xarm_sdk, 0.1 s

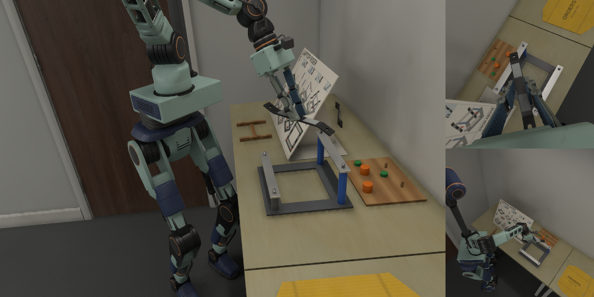R 523 64 218, 44 7 -89, 8 -100 -4, 25. Base. Camera 1054 -613 566, -70 55 -46, 66 75 -11
arm.set_servo_cartesian([523.4, 64.5, 218.2, -177.5, -26.6, 3.2])
arm.set_gripper_position(154)
base.move(0.0, 0.0, 0.0)

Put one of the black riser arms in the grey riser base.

arm.set_servo_cartesian([527.5, 61.5, 205.6, -175.4, -34.0, 12.5])
arm.set_gripper_position(0)
base.move(-0.1, 0.0, 0.0)
